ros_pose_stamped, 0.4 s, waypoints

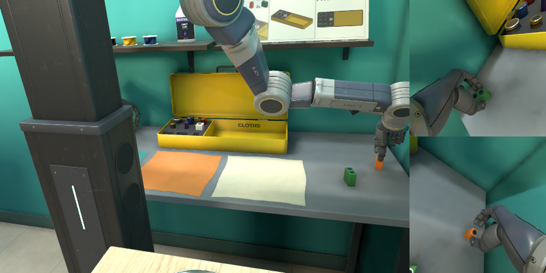R 353 -642 53, 5 -3 -100, 98 -20 5, 32, tips 15 24 124, 24 71 125, 6 72 125, -10 41 66, -21 39 60. L 533 291 36, 4 -1 -100, -88 48 -4, 31, tips 15 -24 125, 24 -69 126, 7 -70 125, -10 -40 66, -22 -39 59. Base. Camera -551 -370 480, 88 27 -39, 26 -96 -6
right_pose: {position: {x: 0.3532, y: -0.6420, z: 0.0528}, orientation: {x: 0.773, y: 0.633, z: 0.009, w: 0.027}}
right_gripper: {position: 0.0321}
right_thumb: {thumb_x: 0.0153, thumb_y: 0.0242, thumb_z: 0.1244}
right_index: {index_x: 0.0237, index_y: 0.0710, index_z: 0.1255}
right_middle: {middle_x: 0.0062, middle_y: 0.0718, middle_z: 0.1250}
right_ring: {ring_x: -0.0098, ring_y: 0.0405, ring_z: 0.0656}
right_little: {little_x: -0.0210, little_y: 0.0387, little_z: 0.0595}
left_pose: {position: {x: 0.5326, y: 0.2906, z: 0.0364}, orientation: {x: -0.512, y: 0.859, z: -0.015, w: 0.013}}
left_gripper: {position: 0.0307}
left_thumb: {thumb_x: 0.0152, thumb_y: -0.0239, thumb_z: 0.1247}
left_index: {index_x: 0.0236, index_y: -0.0691, index_z: 0.1257}
left_middle: {middle_x: 0.0066, middle_y: -0.0700, middle_z: 0.1252}
left_ring: {ring_x: -0.0099, ring_y: -0.0401, ring_z: 0.0659}
left_little: {little_x: -0.0216, little_y: -0.0395, little_z: 0.0591}
base: {forward: 0.0000, left: 0.0000, turn_left: 0.000}

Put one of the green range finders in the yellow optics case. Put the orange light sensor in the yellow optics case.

right_pose: {position: {x: 0.3534, y: -0.6418, z: 0.0407}, orientation: {x: 0.774, y: 0.633, z: 0.009, w: 0.028}}
right_gripper: {position: 0.0313}
right_thumb: {thumb_x: 0.0152, thumb_y: 0.0245, thumb_z: 0.1243}
right_index: {index_x: 0.0237, index_y: 0.0691, index_z: 0.1250}
right_middle: {middle_x: 0.0062, middle_y: 0.0705, middle_z: 0.1250}
right_ring: {ring_x: -0.0098, ring_y: 0.0406, ring_z: 0.0657}
right_little: {little_x: -0.0214, little_y: 0.0397, little_z: 0.0588}
left_pose: {position: {x: 0.5325, y: 0.2907, z: 0.0364}, orientation: {x: -0.512, y: 0.858, z: -0.017, w: 0.012}}
left_gripper: {position: 0.0301}
left_thumb: {thumb_x: 0.0151, thumb_y: -0.0240, thumb_z: 0.1246}
left_index: {index_x: 0.0236, index_y: -0.0689, index_z: 0.1258}
left_middle: {middle_x: 0.0066, middle_y: -0.0713, middle_z: 0.1253}
left_ring: {ring_x: -0.0099, ring_y: -0.0398, ring_z: 0.0655}
left_little: {little_x: -0.0214, little_y: -0.0395, little_z: 0.0591}
base: {forward: 0.0000, left: 0.0001, turn_left: 0.000}
